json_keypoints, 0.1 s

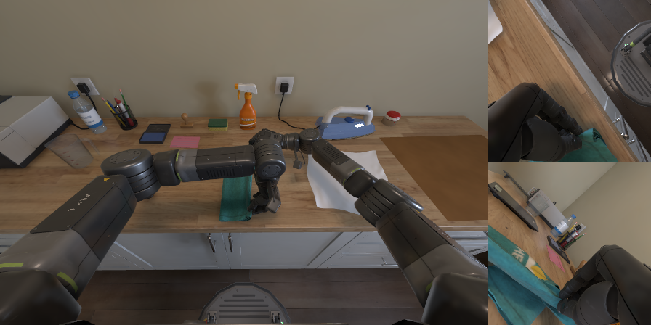R 608 -37 959, 28 57 -77, 7 79 61, 0, tips 14 37 125, 18 51 126, 3 50 125, -12 47 122, -28 49 109. L 346 -31 955, 0 58 -81, -4 81 58, 0, tips 14 -38 126, 22 -51 126, 4 -50 125, -13 -47 121, -28 -49 109. Base. Head 0 48. Camera 72 -1 1480, 67 0 -74, 0 -100 0
{"right": {"points": [574.7, -105.2, 1051.7, 607.3, -44.7, 952.8, 608.8, -28.9, 965.0], "thumb": [14.0, 37.4, 125.2], "index": [18.3, 51.2, 125.7], "middle": [3.1, 50.1, 125.3], "ring": [-12.4, 46.8, 122.0], "little": [-28.0, 49.3, 109.2]}, "left": {"points": [345.9, -100.3, 1053.0, 345.2, -22.5, 961.1, 345.9, -38.7, 949.5], "thumb": [14.0, -38.5, 125.7], "index": [21.8, -51.3, 125.9], "middle": [4.2, -50.5, 124.9], "ring": [-12.8, -47.3, 121.4], "little": [-28.1, -48.6, 108.8]}, "base": [0.0, 0.0, 0.000], "head": [-0.001, 0.836]}

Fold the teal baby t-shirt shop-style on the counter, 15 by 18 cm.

{"right": {"points": [576.0, -122.0, 1040.4, 608.5, -61.7, 941.4, 610.0, -45.9, 953.5], "thumb": [17.8, 62.5, 115.4], "index": [19.5, 36.0, 119.6], "middle": [4.1, 44.2, 122.2], "little": [-27.7, 49.8, 109.2]}, "left": {"points": [345.7, -117.9, 1044.2, 345.2, -40.4, 952.0, 346.0, -56.7, 940.5], "thumb": [17.8, -66.0, 114.8], "index": [19.5, -35.8, 119.7], "middle": [4.6, -45.8, 122.2], "ring": [-12.7, -48.0, 121.9], "little": [-27.9, -48.5, 108.7]}, "base": [0.0, -0.1, 0.000], "head": [-0.004, 0.834]}
